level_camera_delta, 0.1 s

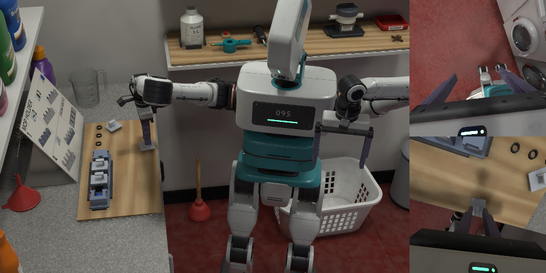R -237 1253 1626, 0 100 0, -26 0 97, 30. L 394 1030 1220, 0 100 0, -98 0 19, 128. Base. Camera 1312, -1 61 79, 100 1 0

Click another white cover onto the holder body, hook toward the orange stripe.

R500514499500500500500 B500500500
